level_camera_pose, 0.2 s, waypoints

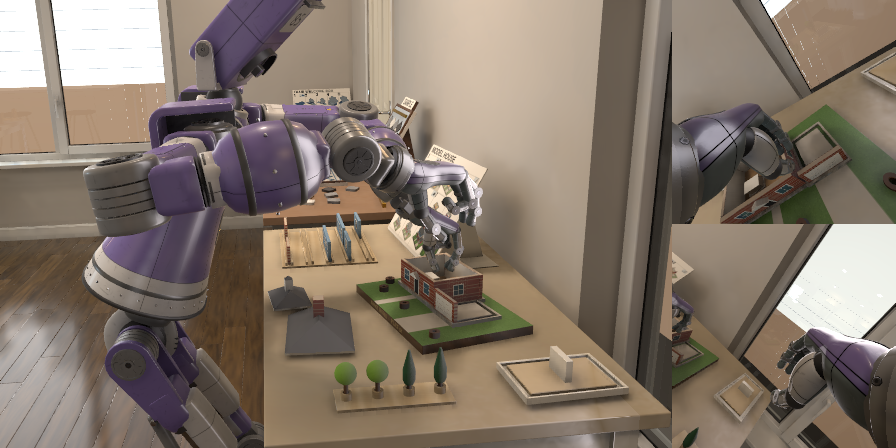R 168 275 967, 38 90 19, 81 -43 39, 34, tips 15 22 124, 24 71 126, 6 71 126, -10 40 66. L 214 471 1346, 5 100 3, -96 5 -28, 15, tips 15 -32 124, 24 -62 126, 6 -62 125, -10 -40 66. Base. Camera 592, -1 27 96, 100 2 0
R542569492538590519581457539034t500500500i500500500m500500500r500500500 L553618587505600503404505472015t500500500i500500500m500500500r500500500 B500500500

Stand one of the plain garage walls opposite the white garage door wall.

R542569492538591518581458540034 L548615614503600503410504457020t500502500i500498500m500498500r500499500
